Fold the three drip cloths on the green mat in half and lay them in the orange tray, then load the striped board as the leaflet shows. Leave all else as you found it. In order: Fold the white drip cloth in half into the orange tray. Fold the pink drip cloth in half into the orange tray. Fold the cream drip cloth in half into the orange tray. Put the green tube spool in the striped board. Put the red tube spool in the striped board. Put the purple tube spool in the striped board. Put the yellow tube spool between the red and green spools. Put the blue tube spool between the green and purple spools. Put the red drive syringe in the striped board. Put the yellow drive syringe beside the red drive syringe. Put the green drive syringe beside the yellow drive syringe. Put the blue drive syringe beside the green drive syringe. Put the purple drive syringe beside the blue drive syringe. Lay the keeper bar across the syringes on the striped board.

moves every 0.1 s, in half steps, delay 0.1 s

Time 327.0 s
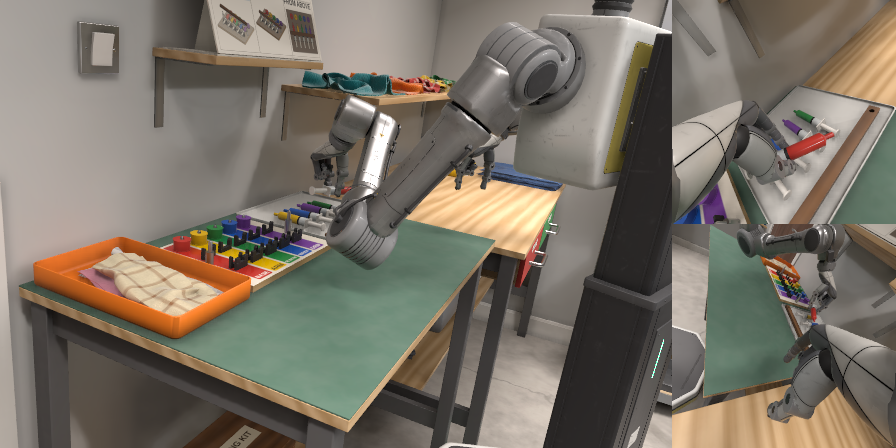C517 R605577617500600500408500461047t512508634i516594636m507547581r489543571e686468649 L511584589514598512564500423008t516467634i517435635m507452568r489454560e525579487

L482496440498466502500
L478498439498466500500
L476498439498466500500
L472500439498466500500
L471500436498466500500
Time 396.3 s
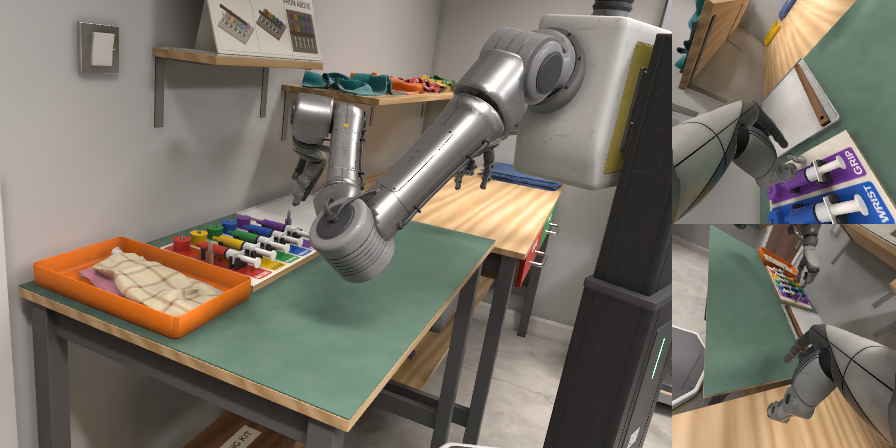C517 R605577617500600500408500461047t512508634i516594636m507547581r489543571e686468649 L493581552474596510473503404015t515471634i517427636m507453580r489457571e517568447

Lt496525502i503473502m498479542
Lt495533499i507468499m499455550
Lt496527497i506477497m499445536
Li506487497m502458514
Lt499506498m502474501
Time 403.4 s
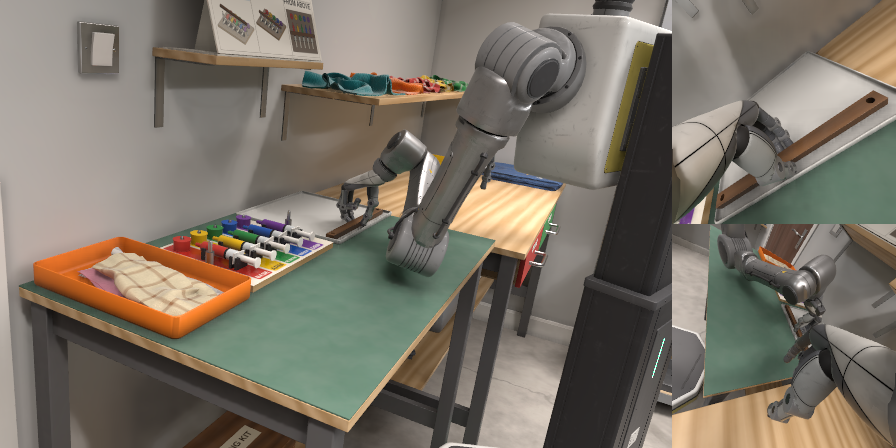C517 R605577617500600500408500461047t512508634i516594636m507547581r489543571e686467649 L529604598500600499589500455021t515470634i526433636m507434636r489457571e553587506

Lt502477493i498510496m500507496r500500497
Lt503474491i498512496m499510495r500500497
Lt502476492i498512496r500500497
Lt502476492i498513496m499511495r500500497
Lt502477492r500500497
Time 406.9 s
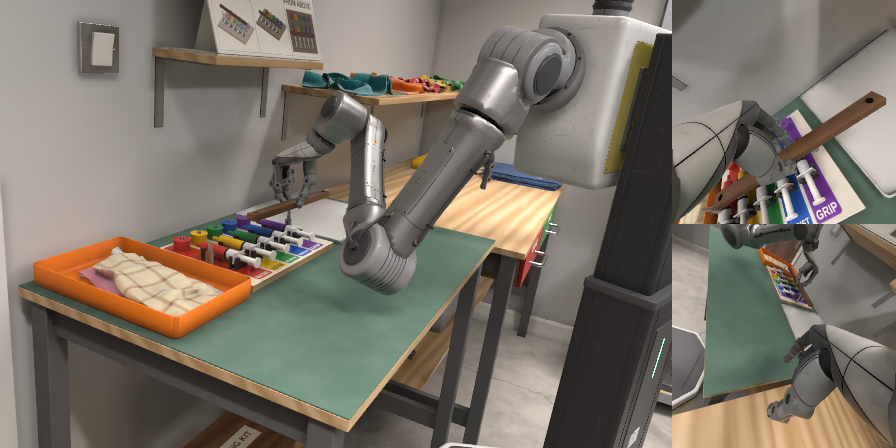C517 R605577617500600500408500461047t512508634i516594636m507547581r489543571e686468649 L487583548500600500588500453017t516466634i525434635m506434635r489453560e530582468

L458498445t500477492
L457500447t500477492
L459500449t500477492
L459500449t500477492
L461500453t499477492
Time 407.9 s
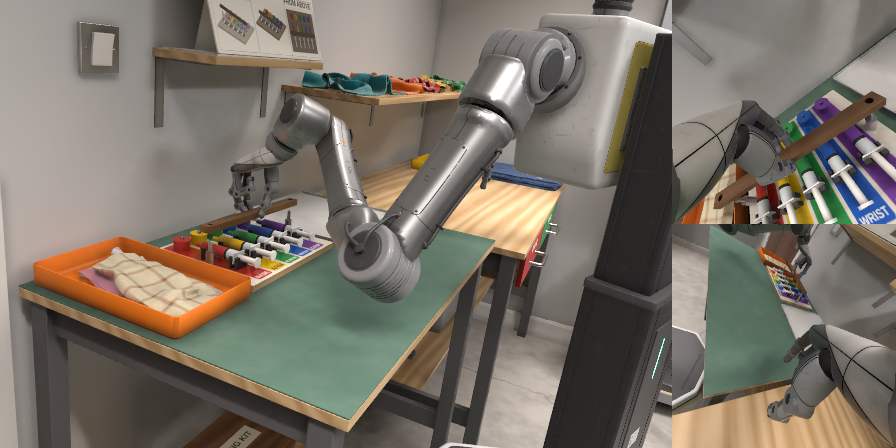C517 R604577617500600500408500461047t512508634i516594636m507547581r489543571e686468649 L470584528500600500588500453017t516466634i525434635m506434635r489453560e529577449

L502512500t499477492
Lt499477492
Lt499477492
Lt499477492
Lt499477492
Lt499477492
Lt499477492
L502500498t499477492
Lt498477492
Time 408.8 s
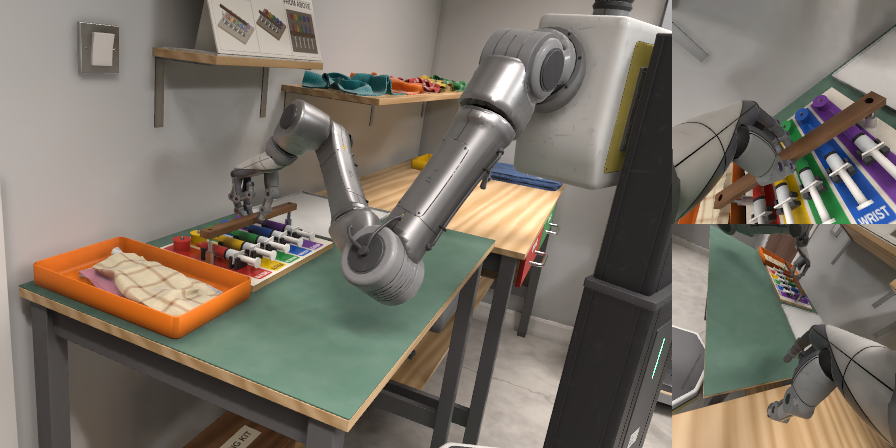C517 R604577617500600500408500461047t512508634i516594636m507547581r489543571e686468649 L470587528500600500588500453017t516466634i525434635m506434635r489453560e530578449

L502498498t498477492
Lt498477492
Lt498477492
Lt498477492m500510496
L502500498t498477492
L502500496502500498500t498477492
L502502496t498477492
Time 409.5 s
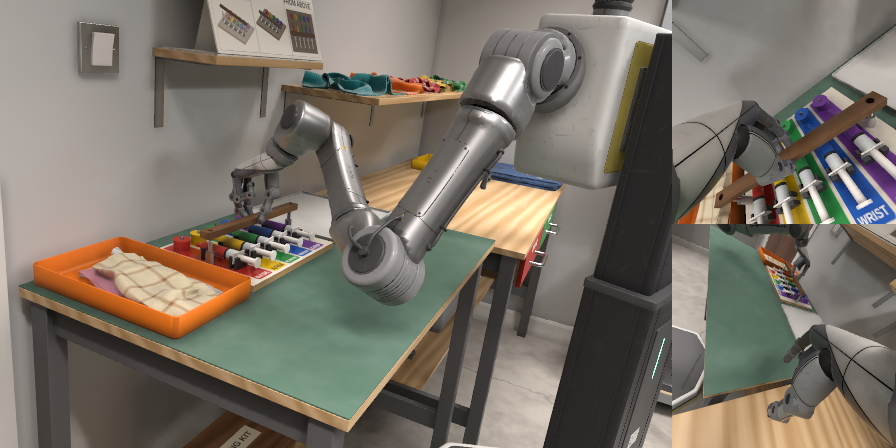C517 R604577617500600500408500461047t512508634i516594636m507547581r489543571e686468649 L470587528500600500588500453017t516466634i525434635m507434635r489453560e531578449

L502502498t498477492
L502504500502500500500t498477492
L502504500t498477492
L502504498t498477492
L500506498t498477492
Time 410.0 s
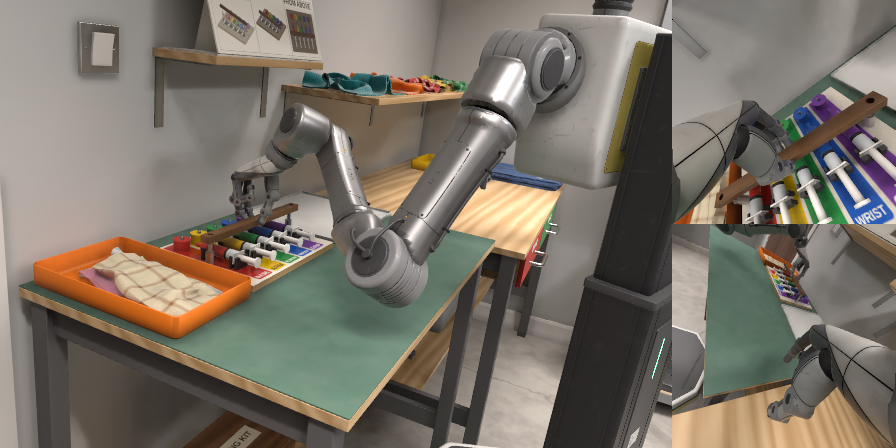C517 R604577617500600500408500461047t512508634i516594636m507547581r489543571e686468649 L471588528501600501588500453017t516466634i525434635m507434635r489453560e532578448

L500506498t498477492
L500506498t498477492
L502506498t498477492
L502506498t498477492
L502508498t498477492
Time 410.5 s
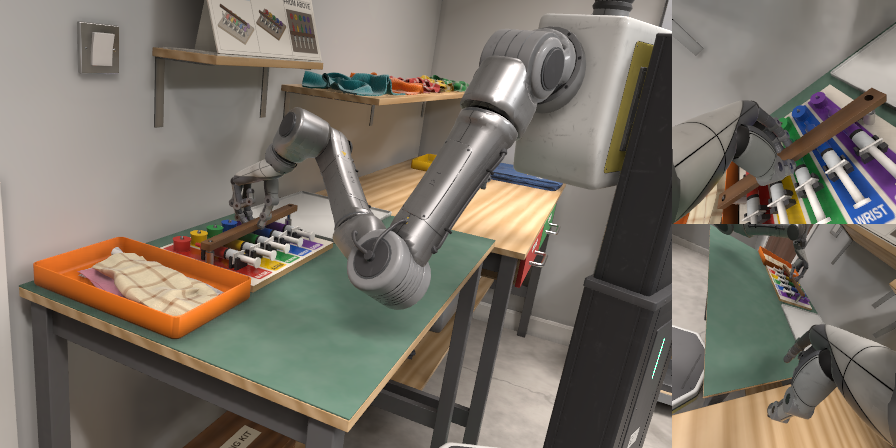C517 R604577617500600500408500461047t512508634i516594636m507547581r489543571e686468649 L471590528501600501588500453017t516466634i525434635m507434635r489453560e533579448

L500508498t498477492
L502508498t498477492
L502506498t497477492
L502506498t497477492
L502506498t497477492
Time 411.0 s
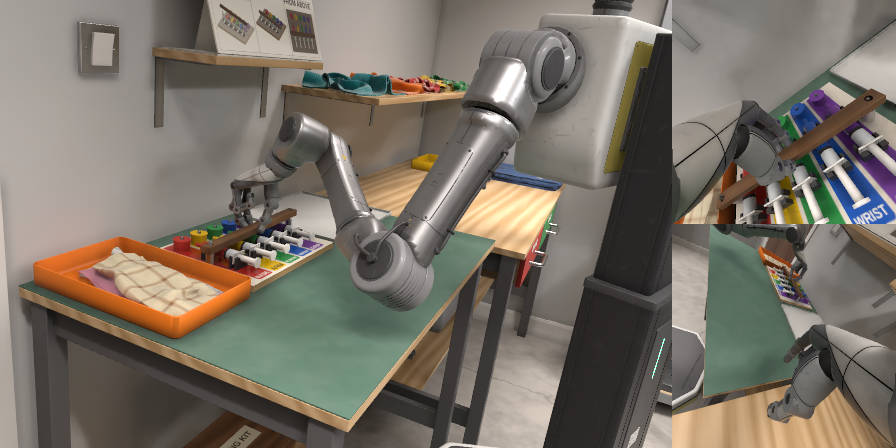C517 R604577617500600500408500461047t512508634i516594636m507547581r489543571e686468649 L471592528501600501588500453017t516466634i525434635m507434635r489453560e534579447

L502504498t497477492
L500504498t497477492m499511495
Lt497477492
Lt497477492
Lt497477492
Lt497477492
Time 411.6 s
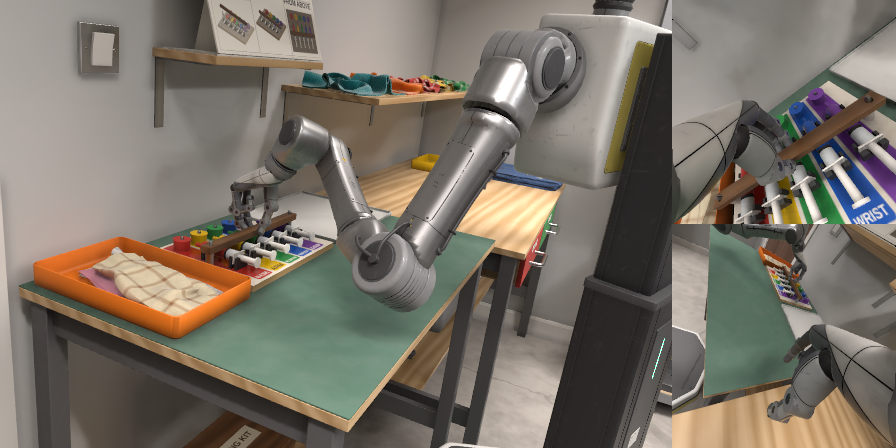C517 R605577617500600500408500461047t512508634i516594636m507547581r489543571e686468649 L471593528501600501588500453017t516467634i525434635m507434635r489453560e535580447

Lt497479493i499511496m500509496
Lt498490497i500505498m500504498
Lt500501500i499500500m499500500
L502500498i499499500m500499500
hold
Lt500501500i500499500m500499500
Lt500502500i500498500m500498500
Lt499506500i500493500m500494500r500501502
Lt499508500i500490500m500490500r500502505
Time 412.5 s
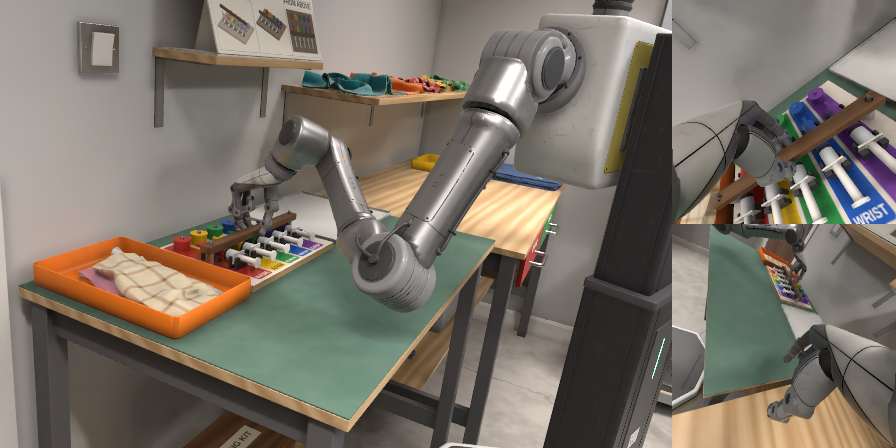C517 R604577617500600500408500461047t512508634i516594636m507547581r489543571e686468649 L471594528501600501588500453022t515469634i525431636m507431635r489453560e535580447

Lr500503507
Lr500502507
Lr500501505
Lr500500504
hold
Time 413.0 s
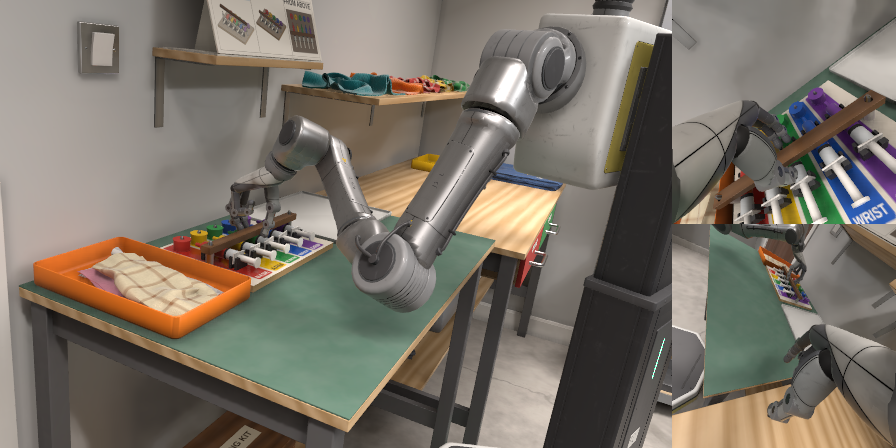C517 R605577617500600500408500461047t512508634i516594636m507547581r489543571e686468649 L471594528501600501588500453040t514477634i525421636m507421635r489456569e535580447

hold
R500496498 L500496498
R500488498e498490500 L500488498e496490504
R502472498e498476500 L500472498e498474504
R502456498e500460500 L502456498e496458504
R502446498e500450498 L502444498e494452503
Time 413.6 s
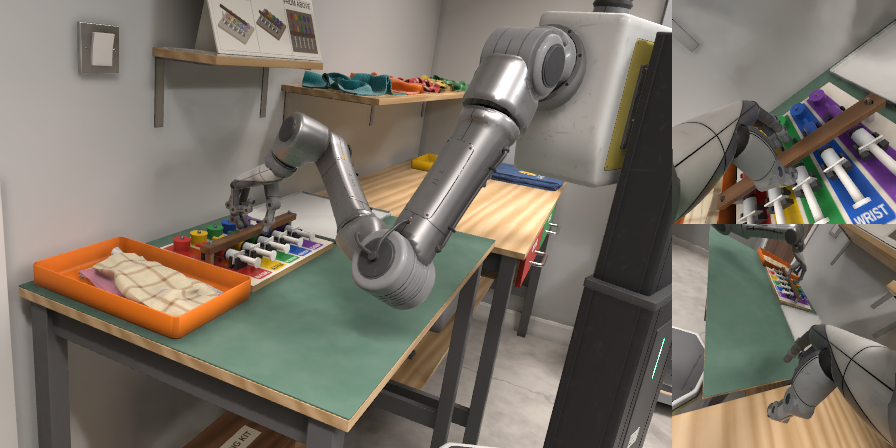C517 R604574617500600500408500461047t512508634i516594636m507547581r489543571e686465649 L471591528501600501588500453040t514477634i525421636m507421635r489456571e534578447

R500446498e498450498 L502446498e493454505
R500452498e498454500 L500452498e496456504
R502456498e498458502 L500458498e498458504
R502458498e498460502 L500458500e498456504
R502456498e498460502 L502456498e498456504
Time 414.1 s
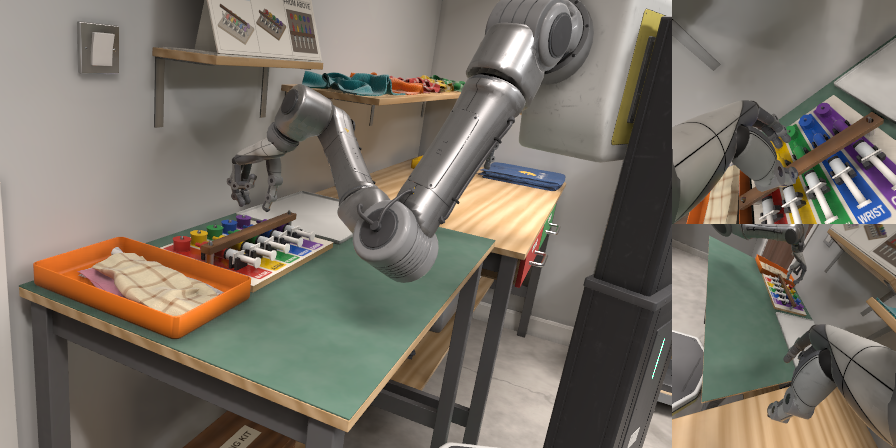C517 R605562617500600500408500461047t512508634i516594636m507547581r489543571e686453649 L471579528501600501588500453040t514477634i525421636m507421635r489456571e534566447

R500456496e496460502 L502456498e498456502
R500460498e496462504 L502462498e500458502
R500472498e495474506 L500472498e504462502
R502488498 Le504480502
hold
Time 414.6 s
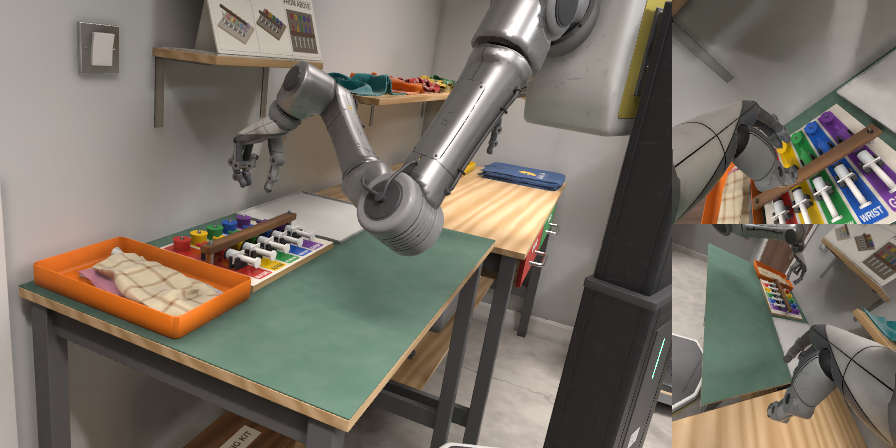C517 R604552617500600500408500461047t512508634i516594636m507547581r489543571e686443649 L471569528501600501588500453040t514477634i525421636m507421635r489456571e534555447

hold
hold
hold
B498500500
B489500500
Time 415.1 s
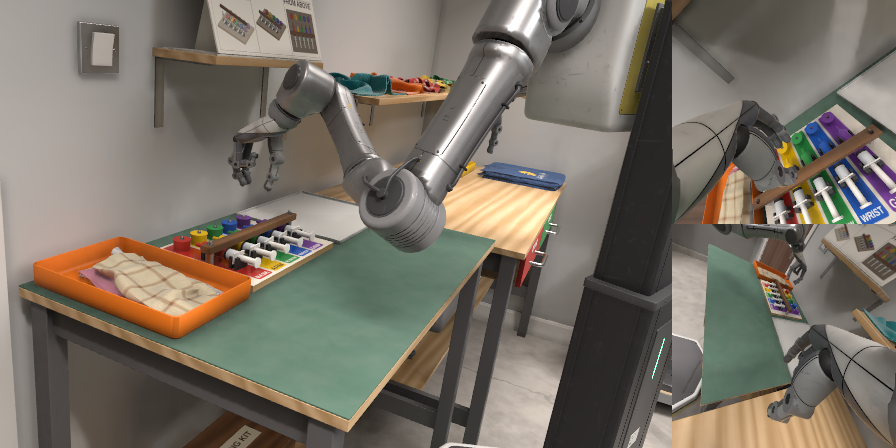C517 R605552617500600500408500461047t512508634i516594636m507547581r489543571e686443649 L471569528501600501588500453040t514477634i525421636m507421635r489456571e535555447

B475500500
B460500500
B448500500
B440500500
B439500500
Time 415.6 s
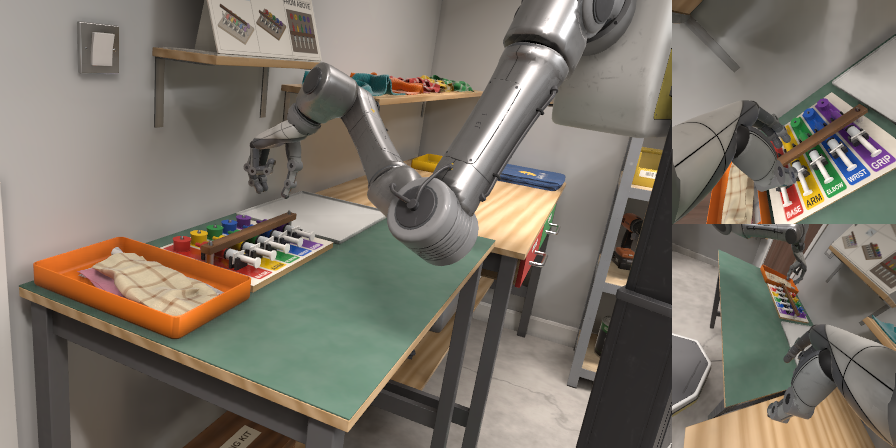C517 R617552604500600500408500461047t512508634i516594636m507547581r489543571e696442638 L483569515501600501588500453040t514477634i525421636m507421635r489456571e545555436

B443500500
B451500500
B463500500
B479500500
hold
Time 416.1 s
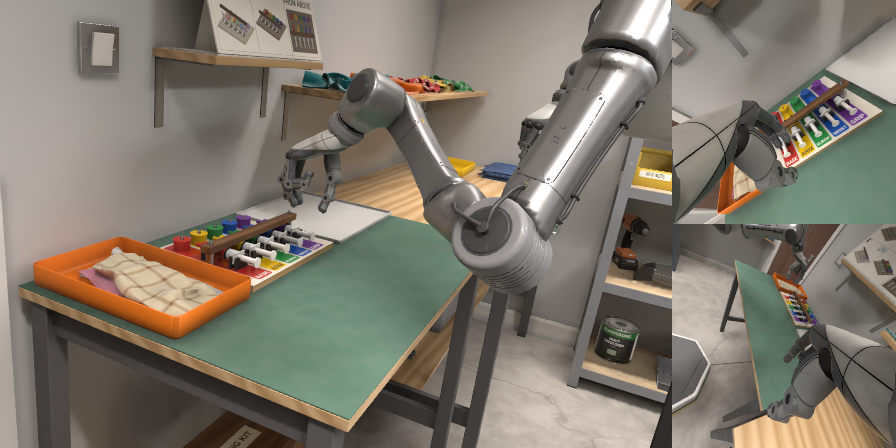C517 R634552585500600500408500461047t512508634i516594636m507547581r489543571e713443619 L500568497501600502588500453040t514477634i525421636m507421635r489456571e562555417

hold
hold
hold
hold
hold
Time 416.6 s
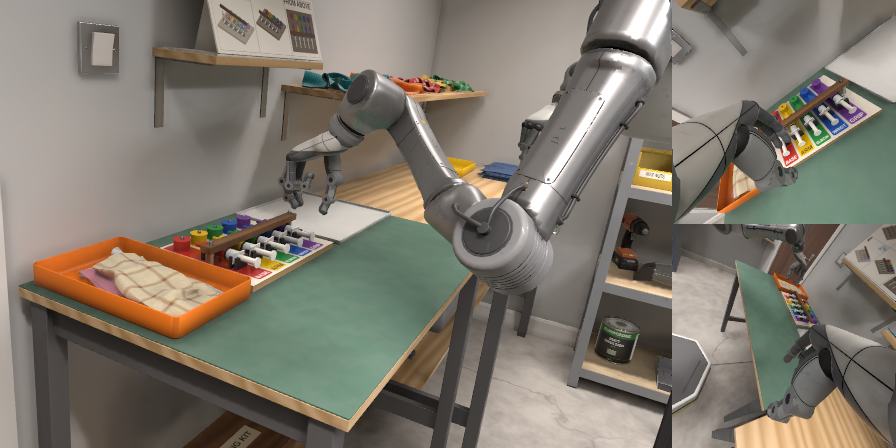C517 R633552585500600499408500461047t512508634i516594636m507547581r489543571e715443618 L500569497501600501588500453040t514477634i525421636m507421635r489456571e564555416

hold
hold
hold
hold
hold
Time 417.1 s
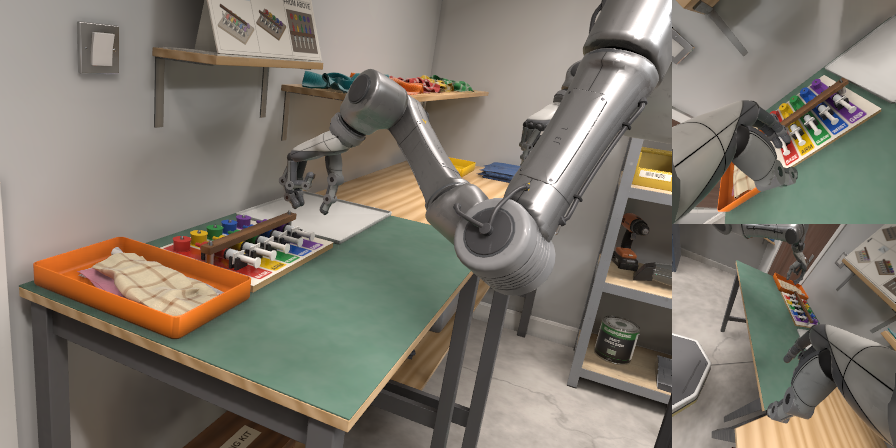C517 R634552585500600500408500461047t512508634i516594636m507547581r489543571e715443617 L500569497501600501588500453040t514477634i525421636m507421635r489456571e564555416

hold
hold
hold
hold
hold
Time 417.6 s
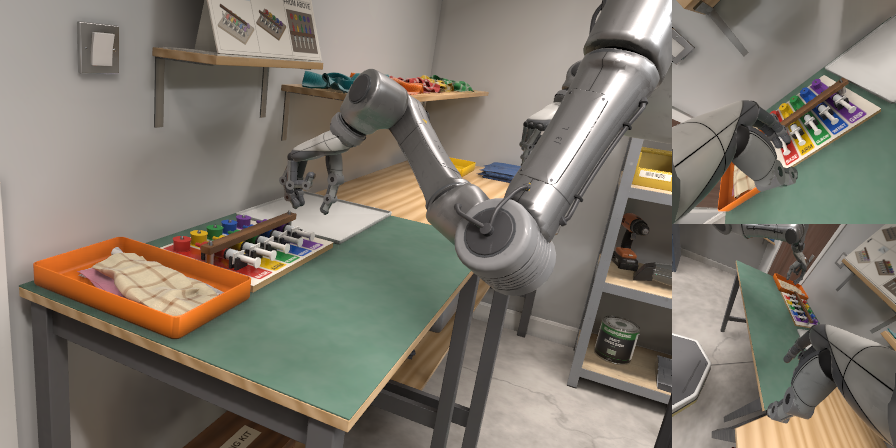C517 R634552585500600500408500461047t512508634i516594636m507547581r489543571e715443617 L500569497501600501588500453040t514477634i525421636m507421635r489456571e564555415

hold
hold
hold
hold
hold
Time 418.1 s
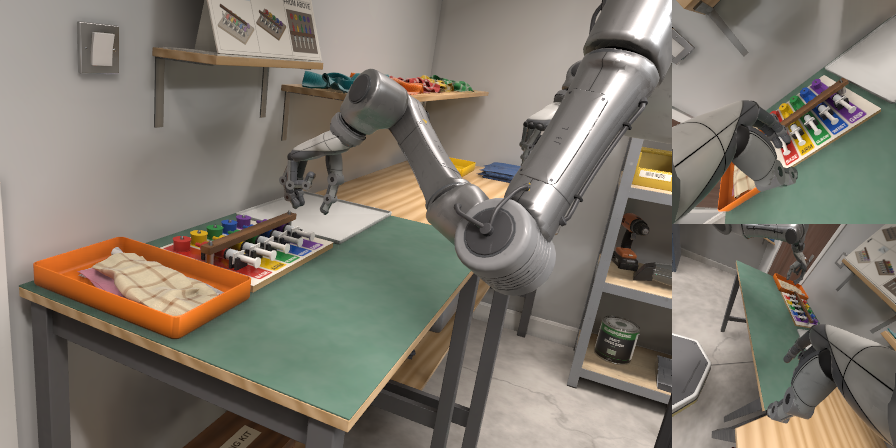C517 R634552585500600500408500461047t512508634i516594636m507547581r489543571e715443617 L500569497501600501588500453040t514477634i525421636m507421635r489456571e564555415

hold
